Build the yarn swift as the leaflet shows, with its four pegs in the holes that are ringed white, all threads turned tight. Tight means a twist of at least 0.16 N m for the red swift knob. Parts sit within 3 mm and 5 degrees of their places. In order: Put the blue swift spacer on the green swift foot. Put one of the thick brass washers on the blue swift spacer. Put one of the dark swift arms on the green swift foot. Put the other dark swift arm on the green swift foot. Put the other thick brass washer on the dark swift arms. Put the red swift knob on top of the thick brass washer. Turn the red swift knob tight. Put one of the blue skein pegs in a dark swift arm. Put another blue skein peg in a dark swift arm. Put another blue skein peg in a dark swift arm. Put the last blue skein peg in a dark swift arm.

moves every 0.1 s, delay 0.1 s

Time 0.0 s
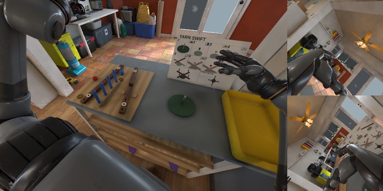C549 R567548331409498542542503591096t517487622i529606624m506607625r482607621e595608223 L451506373562500578576524440096t517513622i529394624m506393625r482393621e393581289 E532548

hold
R500498500 L500498500
R500495500e500495500 L500494500e500495500
R500489500e500489499 L500489500e500489499
R500484499e499483499 L500484499e500484499
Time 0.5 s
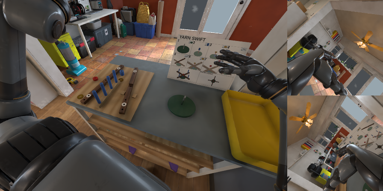C549 R567547331409498542542503591096t517487622i529606624m506607625r482607621e595608223 L451506373562500578576524440096t517513622i529394624m506393625r482393621e393580289 E532548

R500480499e500480500 L500480499e500480500
R500475500e502477502 L500475500e500476502
R500474500e503476502 L500474500e500475503
R500476500e502478502 L500476500e500477502
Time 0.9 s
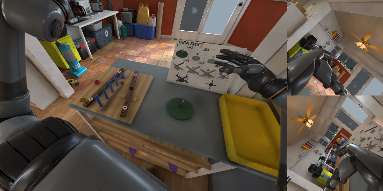C549 R567546331409498542542503591096t517487622i529606624m506607625r482607621e595608224 L451505373562500578576524440096t517513622i529394624m506393625r482393621e393580290 E532548

R500479500e500480501 L500479500e500480500
R500480500e499480500 L500480500e500480499
R500479500e500479500 L500479500e500479499
R500478500e500479500 L500478500e500479500
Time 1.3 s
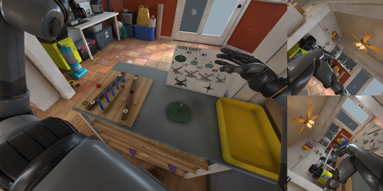C549 R567546331409498542542503591096t517487622i529606624m506607625r482607621e595609224 L451505373562500578576524440096t517513622i529394624m506393625r482393621e393580290 E532548

R500480500e500479499 L500480500e500480499
R500479500e500479499 L500480500e500480499
R500479500e500479500 L500479499e500479500
R500480499e499480500 L500480499e500480500
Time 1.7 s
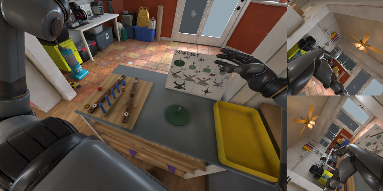C549 R567546332409498542542503591096t517487622i529606624m506607625r482607621e596609224 L451505373562500578576524440096t517513622i529394624m506393625r482393621e393581290 E532548

R500480500e499480500 L500480500e500480500
R500478500e500478500 L500478500e500478500
R500477500e501478500 L500477500e500477501
R500479499e500479500 L500479500e500479500
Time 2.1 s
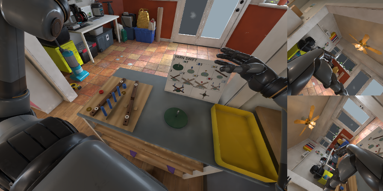C549 R567546332409498542542503591096t517487622i529606624m506607625r482607621e595609224 L451505373562500578576524440096t517513622i529394624m506393625r482393621e393581290 E532548

R500480500e500480500 L500480500e500480500
R500480500e500480500 L500480500e500480500
R500480500e499480500 L500480500e500481499
R501483500e498481498 L500482500e500482498
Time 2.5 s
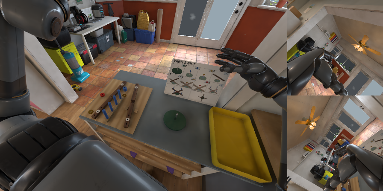C549 R567546331409498542542503591096t517487622i529606624m506607625r482607621e595607224 L451505373562500578576524440096t517513622i529394624m506393625r482393621e393579290 E532548

R500487500e497483497 L500487499e501486496
R500492500e498490498 L500492499e500491497
hold
hold
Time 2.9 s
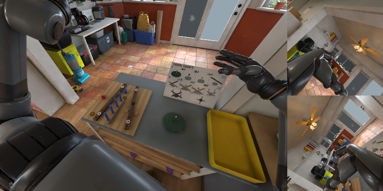C549 R567548332409498542542503591096t517487622i529606624m506607625r482607621e595608223 L451507373562500578576524440096t517513622i529394624m506393625r482393621e393581289 E532548

hold
hold
R500499499
B499500499
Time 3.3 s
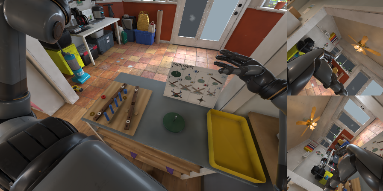C549 R567548332409498542542503591096t517487622i529606624m506607625r482607621e595608223 L451506373562500578576524440096t517513622i529394624m506393625r482393621e393581289 E532548

B494500492
B487500479
L500499498 B478501465
R500498495 B470501453
